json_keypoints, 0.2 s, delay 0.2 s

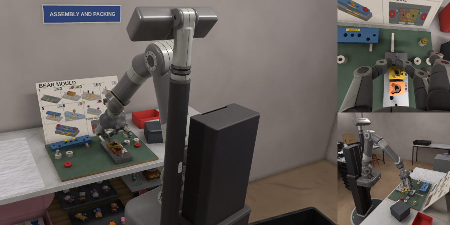R 601 -61 91, 52 -18 -83, -23 -97 6, 5, tips 0 -16 175, 30 95 177, 0 12 177, -30 96 176. Base. Camera -639 730 812, 67 -63 -38, -66 -75 6
{"arm": {"points": [538.0, -39.7, 190.9, 604.0, -48.8, 90.3, 598.1, -73.3, 91.8], "thumb": [0.0, -16.1, 175.0], "index": [30.3, 94.8, 176.5], "middle": [0.0, 12.4, 177.5], "ring": [-30.3, 95.9, 176.1]}, "base": [0.0, 0.0, 0.000]}

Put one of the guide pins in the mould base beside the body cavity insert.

{"arm": {"points": [537.7, -40.1, 186.3, 603.7, -52.4, 86.4, 599.0, -71.8, 87.7], "thumb": [0.0, 3.2, 166.1], "index": [30.3, 94.7, 176.6], "middle": [0.0, -16.2, 162.2], "ring": [-30.3, 96.6, 175.5]}}
